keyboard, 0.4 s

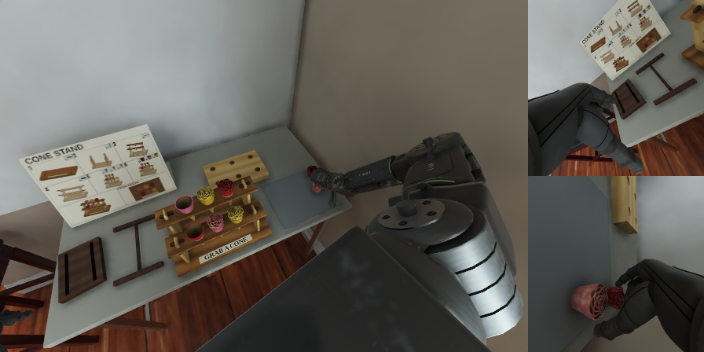R 240 705 529, 32 82 48, -83 0 56, 43, tips 12 1 105, 12 77 106, 5 36 62, -8 34 56, -18 33 49. L -472 512 -5, 0 100 0, 57 0 -82, 81, tips 13 10 103, 18 -89 104, 3 -89 105, -11 -90 102, -24 -88 86. Base. Head -34 52. Camera 774, 0 78 62, 100 0 0

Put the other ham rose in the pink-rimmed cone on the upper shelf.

R> f13 x6 thumb 0 4 0 index 0 -4 0
